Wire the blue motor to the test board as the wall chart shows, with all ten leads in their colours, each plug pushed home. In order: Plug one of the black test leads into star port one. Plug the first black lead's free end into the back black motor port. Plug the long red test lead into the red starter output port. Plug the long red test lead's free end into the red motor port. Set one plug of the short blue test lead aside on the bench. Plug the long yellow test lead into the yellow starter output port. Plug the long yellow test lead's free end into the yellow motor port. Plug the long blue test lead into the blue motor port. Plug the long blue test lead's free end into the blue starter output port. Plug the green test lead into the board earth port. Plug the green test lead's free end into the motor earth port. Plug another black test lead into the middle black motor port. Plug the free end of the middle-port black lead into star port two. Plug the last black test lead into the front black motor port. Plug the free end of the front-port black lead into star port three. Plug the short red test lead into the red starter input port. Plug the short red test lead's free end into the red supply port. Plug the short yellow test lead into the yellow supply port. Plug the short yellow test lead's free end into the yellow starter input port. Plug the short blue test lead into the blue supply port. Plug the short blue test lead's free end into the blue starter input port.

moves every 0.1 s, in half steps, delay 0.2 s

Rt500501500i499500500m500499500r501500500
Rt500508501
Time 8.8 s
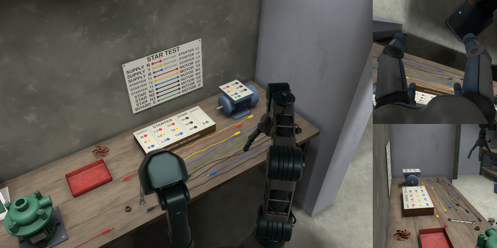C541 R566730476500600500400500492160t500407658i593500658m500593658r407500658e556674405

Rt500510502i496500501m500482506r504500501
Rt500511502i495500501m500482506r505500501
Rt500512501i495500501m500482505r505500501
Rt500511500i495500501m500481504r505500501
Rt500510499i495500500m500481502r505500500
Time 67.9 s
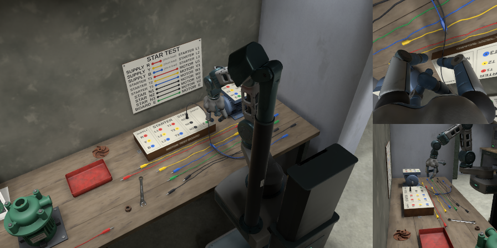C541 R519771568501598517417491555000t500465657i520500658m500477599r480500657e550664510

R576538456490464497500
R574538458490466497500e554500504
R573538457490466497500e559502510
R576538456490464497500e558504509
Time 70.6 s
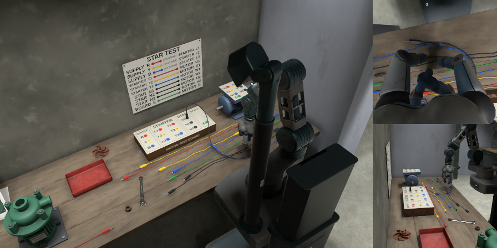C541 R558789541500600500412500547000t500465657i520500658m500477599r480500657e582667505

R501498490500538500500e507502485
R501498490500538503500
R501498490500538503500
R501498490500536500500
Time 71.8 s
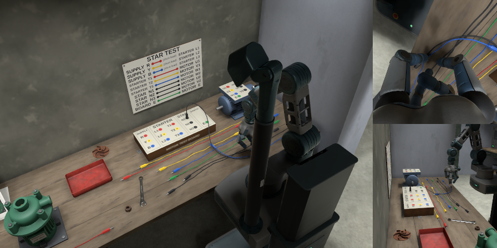C541 R558788535501600501476499597000t500465657i520500658m500477599r480500657e585667498

R501498490500538500500
R501498490500536500500
R499500494500522500500
hold
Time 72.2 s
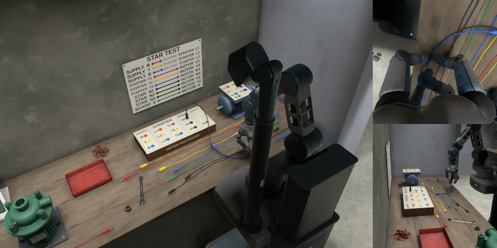C541 R558788533500600500504500600000t500465657i520500658m500477599r480500657e586667496

hold
hold
R501498496500514500500
R501498493500530500500
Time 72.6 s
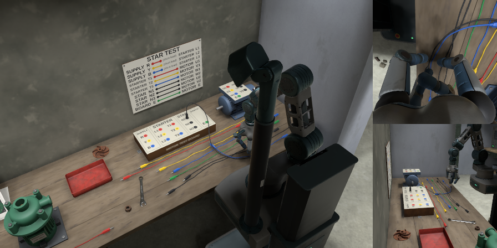C541 R558788532500600500514499599000t500465657i520500658m500477599r480500657e586667496

R501500490500538500500
R501500490500538500500
R501500490500538500500
R501500490500538500500
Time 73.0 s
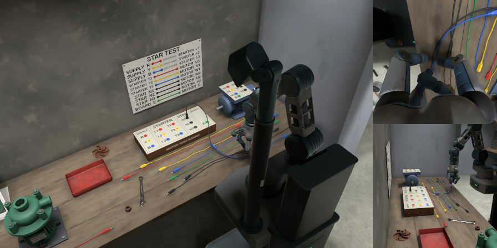C541 R558788530501600500535499594000t500465657i520500658m500477599r480500657e586667495

R501502490500538500500
R501502490500538500500
R501500490499538502500
R499500492499538502500
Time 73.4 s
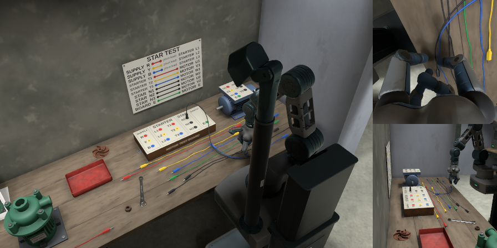C541 R558788528501600500560499580000t500465657i520500658m500477599r480500657e587667494

R499502492500536500500
R499504492500536500500e499504489
R501504490500538500500
R502504488500538500500
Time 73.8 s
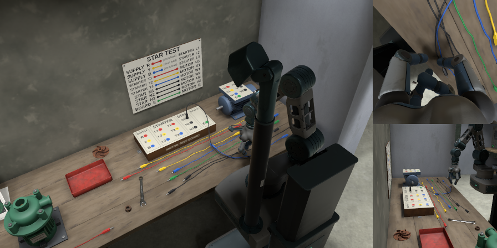C541 R558789526500600500580500561000t500465657i520500658m500477599r480500657e587667493

R499504492500538500500
R499504492500538500500
R501504490500536500500
R502504491500534500500
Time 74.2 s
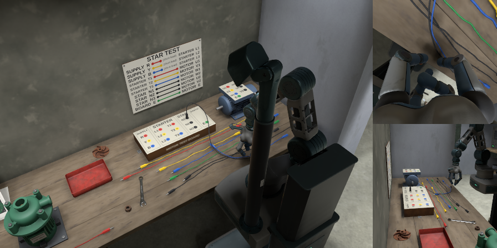C541 R558789524501600500594500535000t500465657i520500658m500477599r480500657e587667491

R501502493500528500500
R499502494500520500500
hold
hold
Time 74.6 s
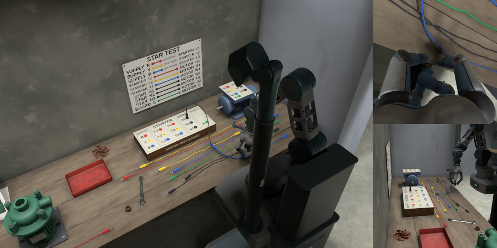C541 R558790523500600500599500513000t500465657i520500658m500477599r480500657e587667490

hold
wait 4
R502500501500492500500
R503498503500484500500
R503498505500474500500
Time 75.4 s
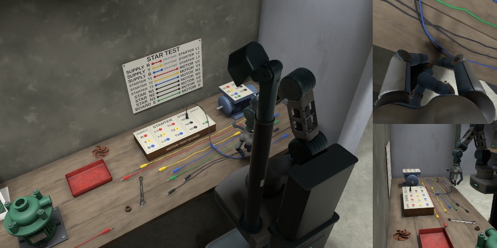C541 R558790522500600500599500511000t500465657i520500658m500477599r480500657e587667490

R504498508500466500500
R504498508500462500500
R504498508500462500500
R505498507500462500500
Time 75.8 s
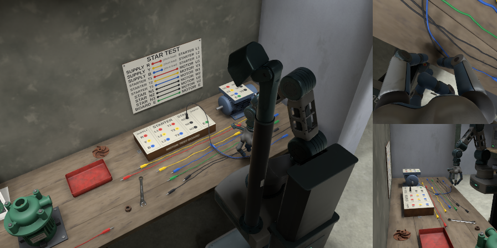C541 R559790523500600500596500528000t500465657i520500658m500477599r480500657e587667491

R504498508500462500500
R504498508500462500500
R505498507500462500500
R505500507500462500500
